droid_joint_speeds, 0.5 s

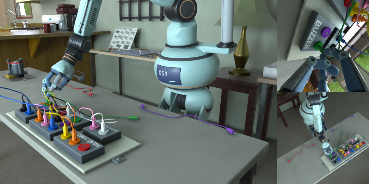R joints 23 49 105 -41 -26 22, 573 -191 783, 65 0 -76, 76 1 65, 15, tips 0 28 101, 10 5 144, -8 4 144. Torso joints 271. Base. Camera 977 730 1068, -67 -68 -28, -71 70 -1

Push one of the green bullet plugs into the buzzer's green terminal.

[0.00, 0.04, 0.00, 0.04, -0.02, -0.04, 0.99, 0.000, 0.000, 0.000, 0.000, 0.000, 0.000, 0.000, 0.000, 0.000, 0.000, 0.000, 0.000, 0.000]
